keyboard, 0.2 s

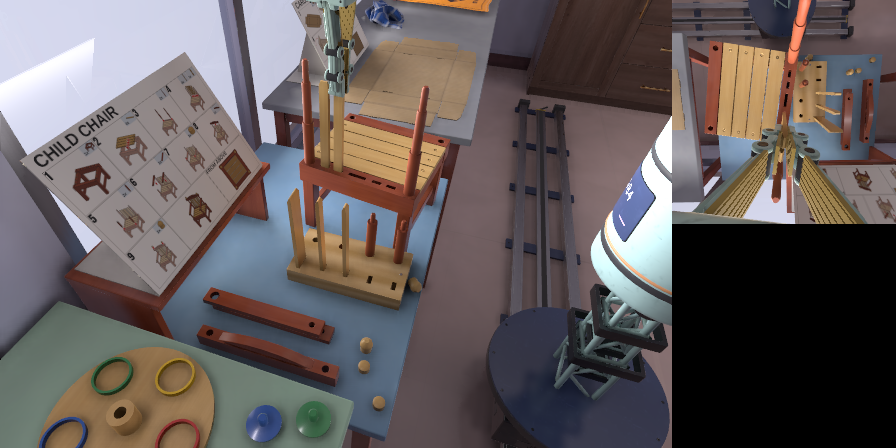R 8 386 813, 0 100 0, -46 0 -89, 7. Base. Camera 819, 0 70 72, 100 0 0

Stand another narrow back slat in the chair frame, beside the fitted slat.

> f9 x7
